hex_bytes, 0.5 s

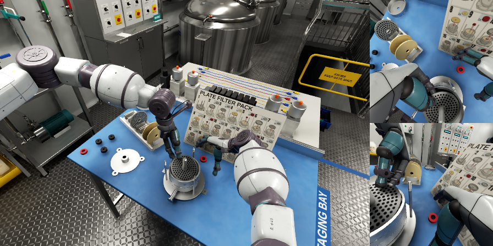R 120 729 533, -34 93 -13, -37 0 93, 119, tips 21 -28 143, 30 144 145, 6 144 146. L -16 642 485, 35 71 -61, 36 -70 -62, 2, tips 21 -46 154, 31 -69 155, 6 -68 154. Base. Camera 773, 2 68 73, 100 -2 0

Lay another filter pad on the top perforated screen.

8038007FD8008008000008008008008008008008008008007B26883FBB1085F721D7A80387F7FE8017877F9800789806800800800
